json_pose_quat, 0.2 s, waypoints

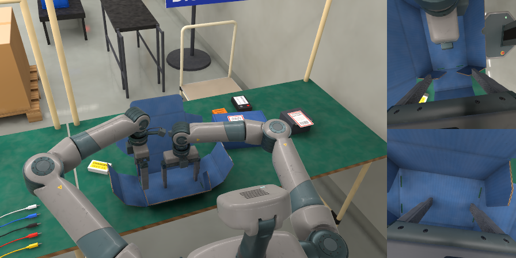R 597 40 15, 0 0 -100, 7 -100 0, 119. L 588 198 107, -2 0 -100, -100 -8 2, 128. Base. Camera -318 268 1077, 74 -22 -64, -25 -97 4
{"right": {"position": [0.597, 0.040, 0.015], "rotation": [0.000, 0.999, 0.035, 0.002], "gripper": 0.119}, "left": {"position": [0.588, 0.198, 0.107], "rotation": [0.007, 0.733, -0.680, -0.008], "gripper": 0.128}, "base": [0.000, 0.000, 0.000]}

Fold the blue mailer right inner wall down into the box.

{"right": {"position": [0.597, 0.040, 0.001], "rotation": [0.004, 0.999, 0.035, 0.000], "gripper": 0.120}, "left": {"position": [0.592, 0.196, 0.092], "rotation": [0.000, 0.733, -0.680, -0.001], "gripper": 0.114}}
